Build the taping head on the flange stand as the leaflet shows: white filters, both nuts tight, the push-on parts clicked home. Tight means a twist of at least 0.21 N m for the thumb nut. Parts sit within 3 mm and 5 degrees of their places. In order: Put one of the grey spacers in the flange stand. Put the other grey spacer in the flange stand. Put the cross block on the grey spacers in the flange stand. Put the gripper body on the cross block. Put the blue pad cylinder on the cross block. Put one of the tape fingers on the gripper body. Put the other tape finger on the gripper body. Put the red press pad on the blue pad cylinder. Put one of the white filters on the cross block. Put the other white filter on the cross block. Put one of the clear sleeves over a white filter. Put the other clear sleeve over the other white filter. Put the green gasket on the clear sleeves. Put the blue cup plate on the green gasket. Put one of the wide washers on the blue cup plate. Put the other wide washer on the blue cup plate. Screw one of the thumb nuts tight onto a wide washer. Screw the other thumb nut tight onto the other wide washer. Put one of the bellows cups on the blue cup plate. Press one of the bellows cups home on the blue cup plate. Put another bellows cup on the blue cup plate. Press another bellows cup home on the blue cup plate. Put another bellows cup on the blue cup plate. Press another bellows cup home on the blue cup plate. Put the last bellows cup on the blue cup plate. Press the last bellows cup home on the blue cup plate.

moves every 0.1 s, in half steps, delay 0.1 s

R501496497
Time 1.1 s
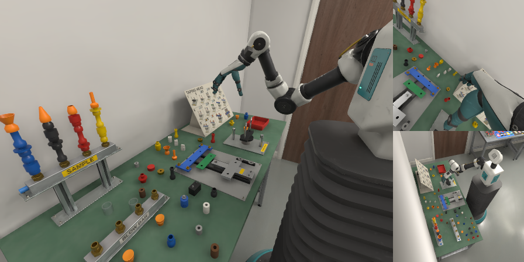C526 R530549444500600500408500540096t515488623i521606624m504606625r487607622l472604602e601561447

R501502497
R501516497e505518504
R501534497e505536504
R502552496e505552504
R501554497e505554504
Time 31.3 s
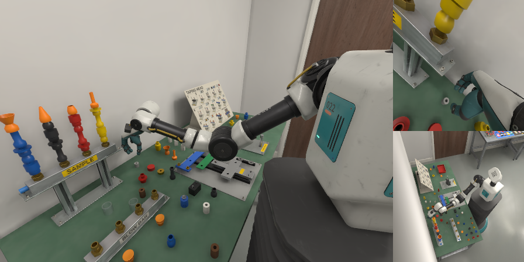C526 R425608416501600501407501537032t514523624i524570625m507570625r490540566l478539559e520577380

hold
R502524496
R504550495
R506564495
R505554496
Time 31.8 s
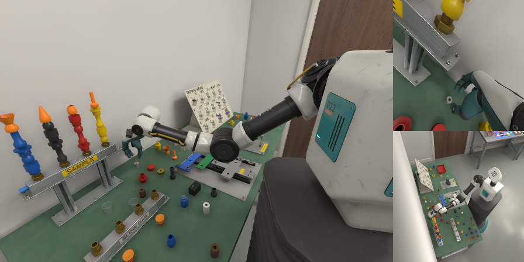C526 R425616416501600501407501537032t514523624i524570625m507570625r490540566l478539559e521579380

R505544496
R503534498
R503518498
hold
hold
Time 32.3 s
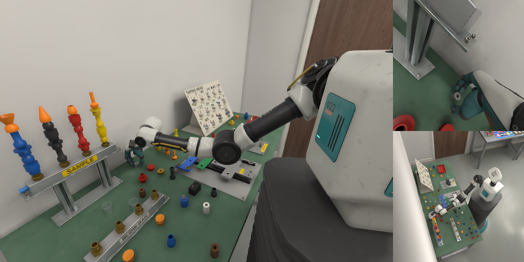C526 R425624416501600501407501537032t514523624i524570625m507570625r490540566l478539559e522580379

Rt501504500i500495500m500495500
Rt501510500i500489500m500489500
Rt501510500
Rt500502500i499500500m500499500
Rt500506498i499498499m500498498r500500498l501500499
Rt501512496i499495498m499495497r500500497l501500497
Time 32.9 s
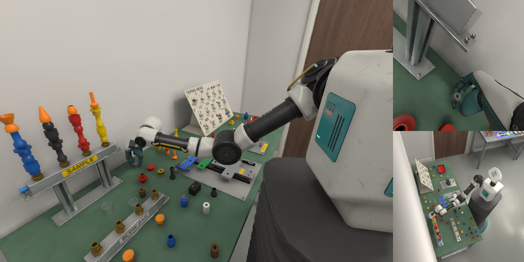C526 R425624416501600501407501537017t515531624i524563625m507562625r490540566l478539559e522580379

R502490499t501515496i499492498m499492498
R506462501r500500497l501500497
R513432507500498500500i499493498m500494498r500500497
R538416524500492500500t501512496i498491497m500494497l501501498
R562418541500486500500t501513496m500493497r500500497l500500498
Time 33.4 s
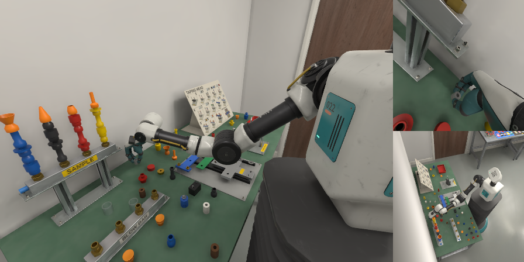C526 R427616417501600501407500536011t515535623i524561625m506560625r490540561l479539555e524581382

R577422551500482500500l500500498
R580426552500480500500
R580428552500480497500m500494498r500501498l500501498
R580428552500480497500
R577430551499480498500
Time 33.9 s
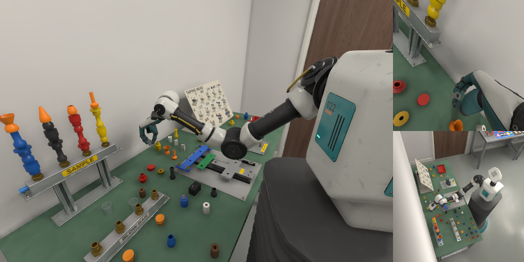C526 R445598430501600502402500521011t515535623i523561625m506559625r491540558l479540552e536584400

R575434548499482498500r499501499l500501499
R567440544499484498500
R554450534499488498500
R533468520500492500500m500494497r500501499l500501500
R514484505
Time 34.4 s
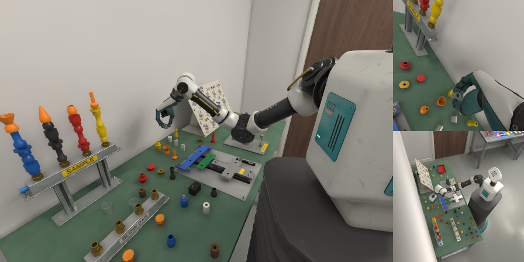C526 R461584441501600502400501508011t515535623i523561625m506559625r490541557l478541551e548579419

hold
hold
hold
B497500496
B487502485
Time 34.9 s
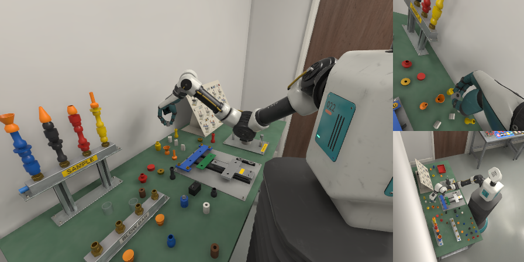C526 R462584441501600502400501507011t515535623i523561625m506559625r490542556l478542551e549579419

R506496498500500500500 B473504469
B460507453
B449509440
B443510433
R499496496 B440510430
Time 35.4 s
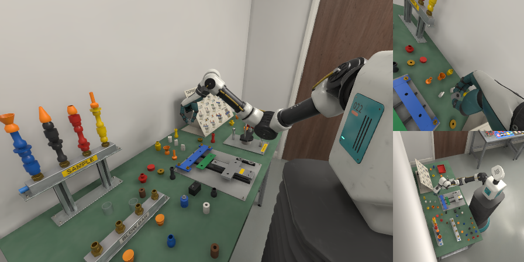C526 R500584451501600501403501523011t515535623i523561625m506559625r490542556l478542551e589579416

B443510433
B449509440
B458508450
B472505465
B485502481
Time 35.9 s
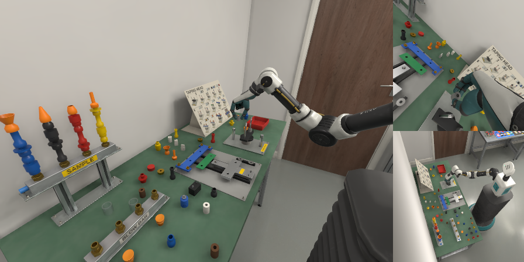C526 R555583454501600501410500543011t515535623i523561625m506559625r490542556l478542551e629579402

hold
hold
hold
hold
hold
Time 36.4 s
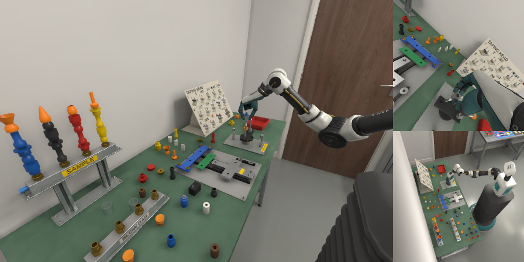C526 R558584455502600501411501545011t515535623i523561625m506559625r490542556l478542551e631579401

hold
hold
hold
hold
hold
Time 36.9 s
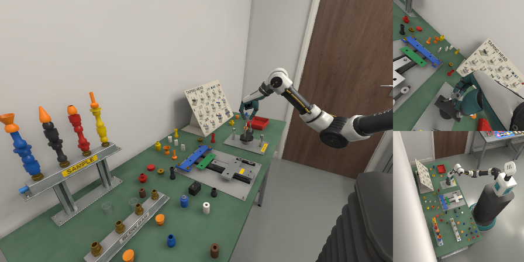C526 R559584455502600501411501545011t515535623i523561625m506559625r490542556l478542551e631579401

R500504500
R500510504t500513495r500501499
hold
hold
R499496497
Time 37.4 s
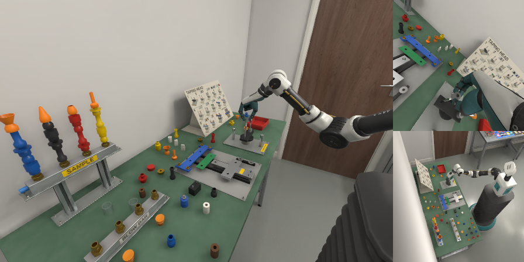C526 R559586456502600501411501545011t515535623i523561625m506559625r490543556l478542551e631579401

hold
hold
R499502497
R499506497
R500510496
R500508496
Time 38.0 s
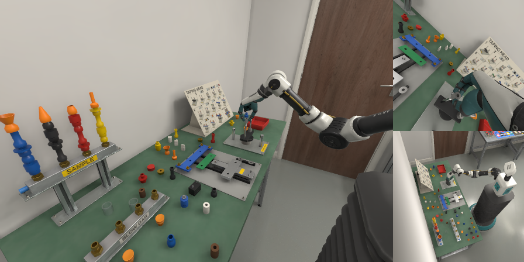C526 R559587456502600501411501545011t515535623i523561625m506559625r490543556l478542551e631579401

R500506496
hold
hold
hold
R501516498
R501538498
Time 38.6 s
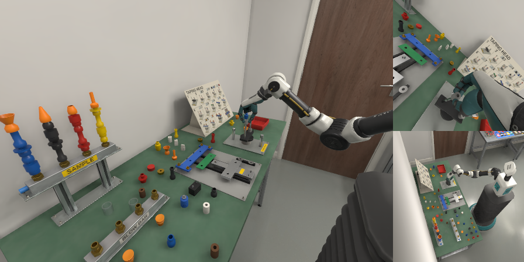C526 R558588456502600501411501545011t514535623i523561625m506559625r490543556l478542551e632580400

R501558498
R499560497
R500560496
R500558496
R500548496
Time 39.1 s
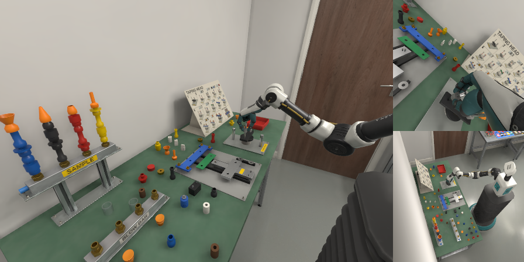C526 R559603456502600501411501545011t514534623i523561625m506559625r490543556l478542551e634585395

R501534498
R499516497
hold
Rt503514496
hold
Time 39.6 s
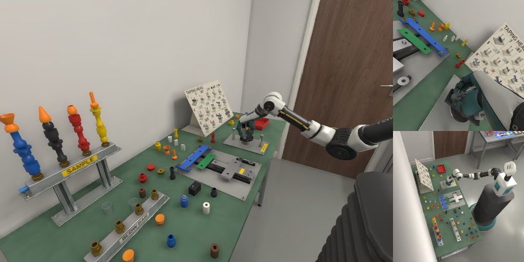C526 R558609456501600501411501545011t514534623i523560625m506559624r490543556l478542551e634587394

hold
Rt501507498i499496499m500497499
R502496497t499500500i500499500m500500501
Rt500498500i500502500m500502500
R499490497t500496500i500504500m500504500
R499462497t500489500i500511500m500512500r500499502l500499501
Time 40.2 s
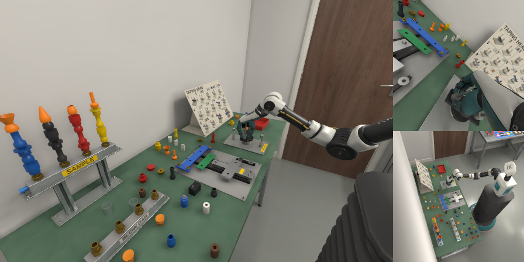C526 R559609456502600501411501545014t514532624i523562625m506561625r490543556l478542551e635587394

R499428497t501477500i500525500m500526500r500497503l501498505
R500400496t501469500i500531500m500531500r500498506l500499503
R497394489500498500500t501476500m500523500r500499504l501498504
R483424462500486500500l501498503
R466468432500476500500i500502500r500500502
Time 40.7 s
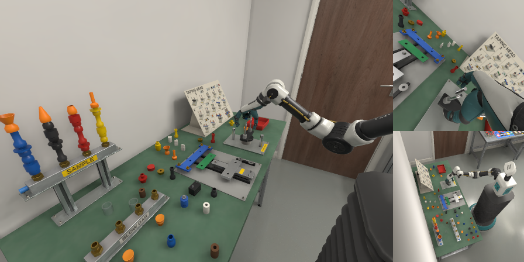C526 R558591454501600501410500544080t515500624i523595625m506595625r490540561l479539556e631581399

R455508409500468500500r500500502l500500502
R452528403500466500500r500500502
R452538403498466499500r500500502l500500501
R454540404497466501500r500500502l500500501
R454540404499466502500r500500502
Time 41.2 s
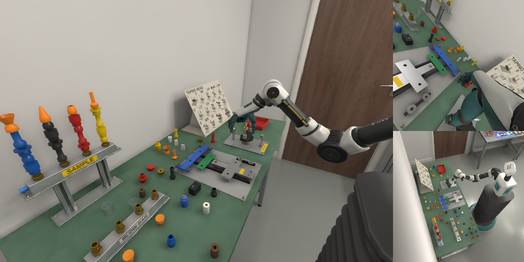C526 R547595433501600501402501518084t515498624i523596625m506596625r490540564l479539559e621590386

R453540406500466500500
R454538408500468500500
R458536413500470500500
R463530423499474502500
R470524436499478502500
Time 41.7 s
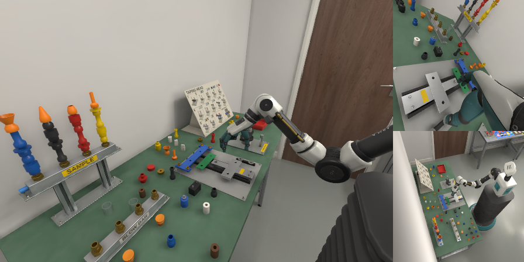C526 R535605410500600501401500490084t515498624i523596625m506596625r490540566l478539559e610595368

R483512462500486500500
hold
hold
hold
R502520497
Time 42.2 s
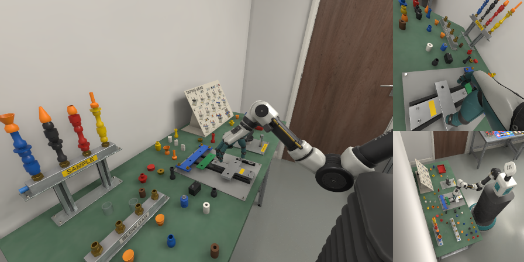C526 R532608404500600501402500482084t515498624i523596625m506596625r490540566l478539559e607596364

R500540496
R501552494
R502544497500502500500
R501536498
R501526498
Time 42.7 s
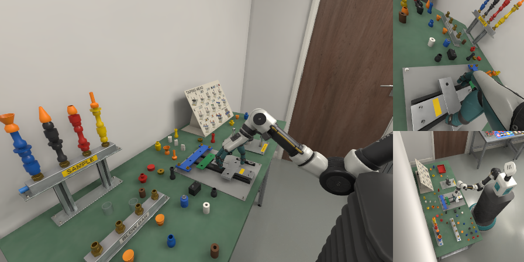C526 R532618404500600501402500482084t515498624i523596625m506596625r490540566l478539559e611598362

R501514498
hold
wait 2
Rt500507500i500494500m500495500
hold
Rt500507500i500494500m500495500
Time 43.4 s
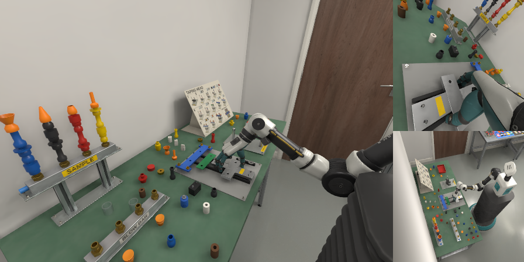C526 R532621404500600501402500482077t515501624i523593625m506594625r490540566l478539559e611598361

Rt500502500i500494500m500495500
Ri500494500m500495500
Ri500494500m501500500
Rt500510501i500497501m500497500
Rt501525499i500491500m500491499r500500498l501501498
Rt502538495i499485499m499484498r500500497
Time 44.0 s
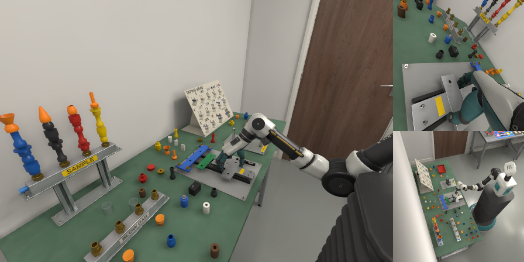C526 R533621404500600501402500483067t515505624i523586626m507589625r490540565l479539559e611598361

R500498496t503539493i499482498m499482497l501501497
R501478498t503538493i499480498m499482497r500500497
R502444504i500480498m499482497r500500497l500500498
R510412522r500500497l500500498
R522398543r500500497l500500498
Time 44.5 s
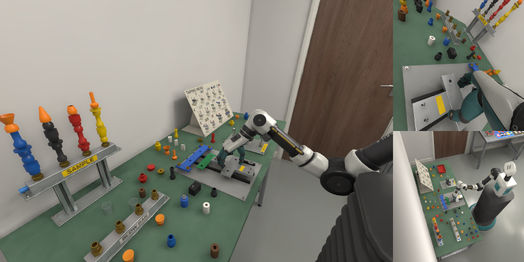C526 R533613406500600501402500482063t515508625i522586625m508587625r490540561l479540555e610597365

R533400563
R538402570r500501497l500501498
R540408574
R539412576
R542428582i501480498m497483497r499501499l500501499
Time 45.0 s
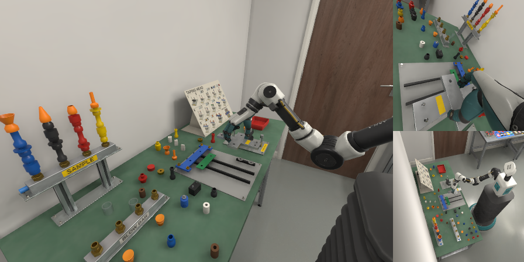C526 R542590424500600501402500482063t515508625i522586625m508587625r491541557l479541552e616586388

R547452590
R553474600
R556486604r500501499l500500499
R555492605
R551494599
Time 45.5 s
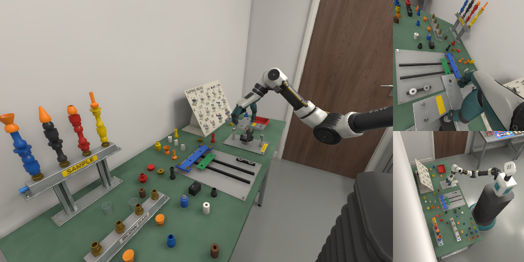C526 R555585449500600500402500482063t515508625i522586625m508587625r490542556l478542551e627573405

R547494587
R540494574503500499500
R529494554
R515494525
hold
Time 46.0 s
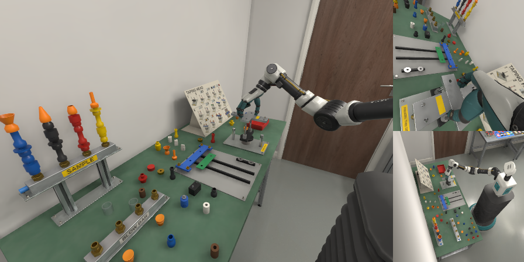C526 R563585466500600501402501482063t515508625i522586625m508587625r490543556l478542551e628564411

hold
hold
hold
R502502497
R504508498
R505510496
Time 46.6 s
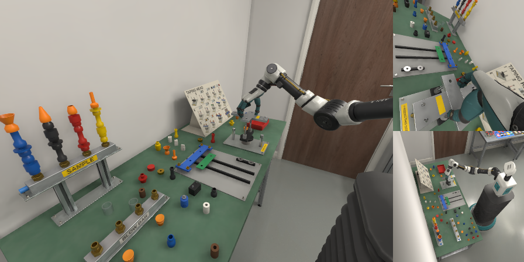C526 R563586466501600501402501482063t515508625i522586625m508587625r490543556l478542551e628565411

R502506497
R500504496
R500504496
R502502497
hold
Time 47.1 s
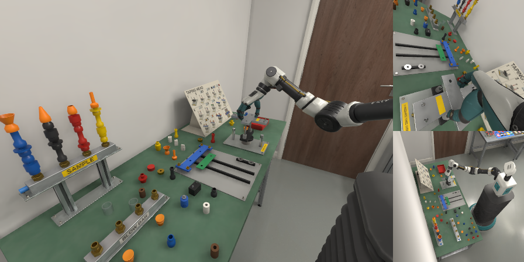C526 R564589466501600501402501482063t515508625i522586625m508587625r490543556l478542551e629566410

hold
hold
hold
R500516496
R500540496i502480498m496482497r500501500
R500560496
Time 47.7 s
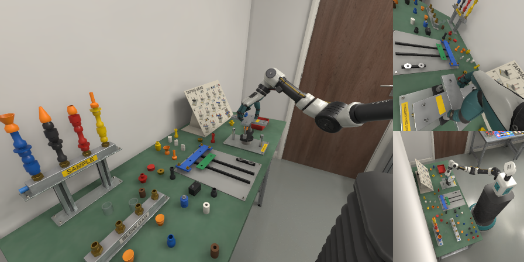C526 R564593466501600501402501482064t515508625i522586625m507587625r490543556l478542551e630567409

R499558497
R500550496
R502536497
R502518497
hold
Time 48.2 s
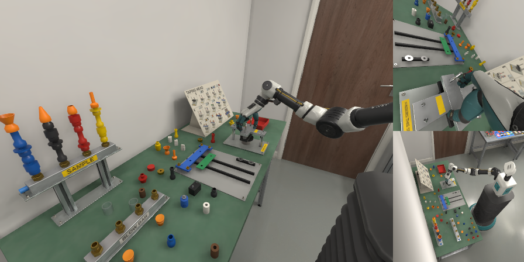C526 R564605466500600501402501482064t515508625i522586625m507587625r490543556l478542551e630571407

hold
Rt501528496i501485499m498487498
Rt500510500i501495500m499496500
Rt500499500i500501500m500501500
R499490497t500497500i500503500m500503500
R501468498t500496500i500505500m500505500
R501442498t500493500i501507500m499507500r500498503l500499504
R502424497t500496500i502505500m499504500r500499503l500499503
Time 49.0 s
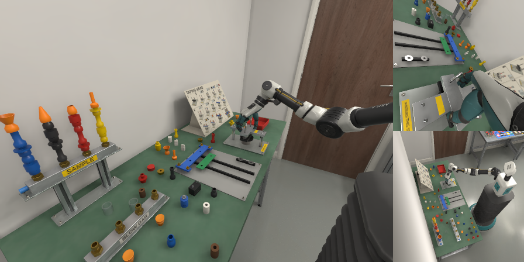C526 R564602466500600501402501482073t515503625i522590625m507591625r490543556l478542551e630569408

R501422494t500499500i502500500m499499500r500498506l501498506
R500426496t500502500i501498500r500499504l500500503
R502438497l500500503
R501460498r500500502l500500502
Rr500500502
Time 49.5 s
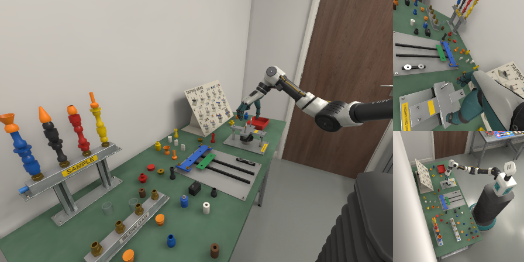C526 R564585466500600502402501482076t515501625i524592625m506592626r490541562l478540557e629564411

Rr500500502
Rr500500502l501500501
hold
Rr500499501 B499503500
Rl500499501 B495511500
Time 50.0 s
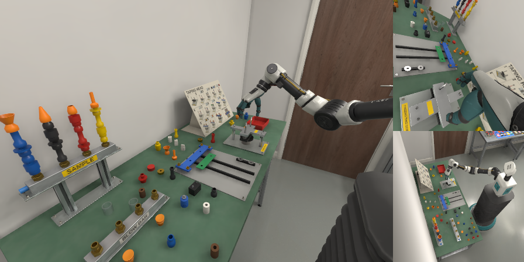C526 R564585466501600501402501482076t515501625i524592625m506592626r490541565l479540559e628564411

B490523500
B485534501
B481543501
B478548501
B477550500
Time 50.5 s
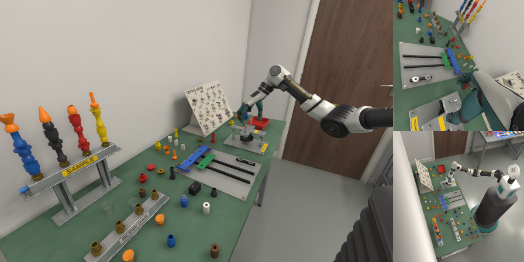C526 R560585445501600502402501482076t515501625i524592625m506592626r490540566l478539560e626565391

B478549500
R502500504 B481544501
B484535501
B489525500
B494514500
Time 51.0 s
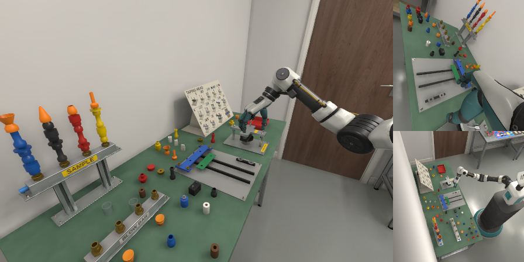C526 R557584422501600502402501482076t515501625i524592625m506592626r490540566l478539560e622564368

hold
hold
hold
hold
hold
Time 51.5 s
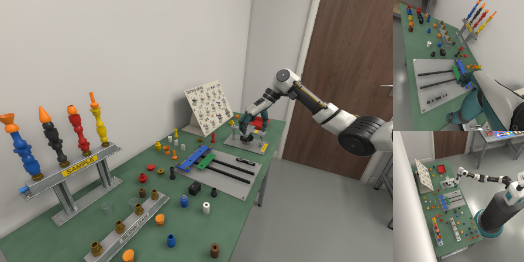C526 R557585422501600501402501482076t515501625i524592625m506592626r490540566l478539560e622564367

hold
hold
hold
hold
hold
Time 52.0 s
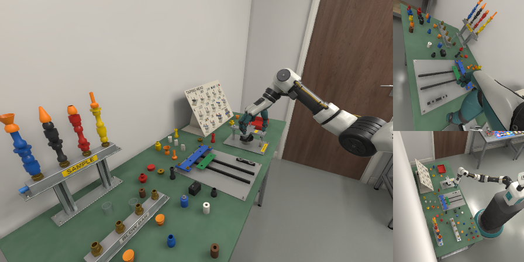C526 R557585422501600501402501482076t515501625i524592625m506592626r490540566l478539560e622564367

R497498494500502500500
R475504479500510500500
R449514461500518500500
R426524445500526500500
R416528437500530500500
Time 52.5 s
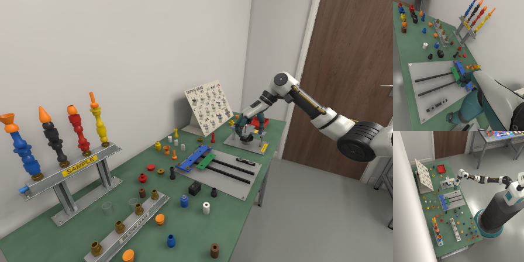C526 R548588416501600501400501493076t515501625i524592625m506592626r490540566l478539560e618570363

R413528435500532500500
R413528435502532501500
R415528436502532501500
R415528436500532500500
R413528435500532500500
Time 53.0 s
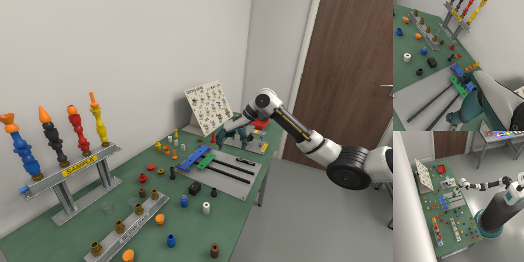C526 R527596400501600500402501521076t515501625i524592625m506592626r490540566l478539560e600581345

R412528437500532500500
R412528437502530501500
R412528437503530499500
R418528438503530499500
R423524441502530501500
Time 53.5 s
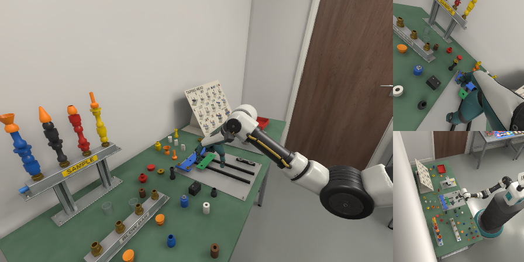C526 R505604385501600500411501546076t515501625i524592625m506592626r490540566l478539560e582581326

R432522449502526501500
R444518458500520500500
R467508474500512500500
R488500488
hold
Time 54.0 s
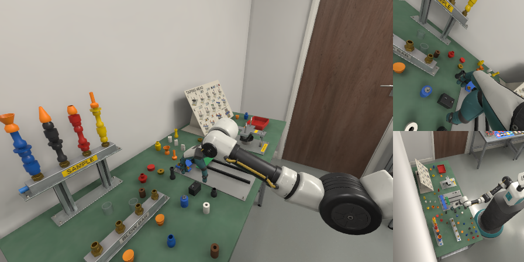C526 R493608377501600500419501559076t515501625i524592625m506592626r490540566l478539560e575577317

hold
R501496498t500505500i500494500m500494500
Rt500511500i500488500m500488500
R501494498t500511500i500489500m500488500
Rt500510500i500489500m500489500
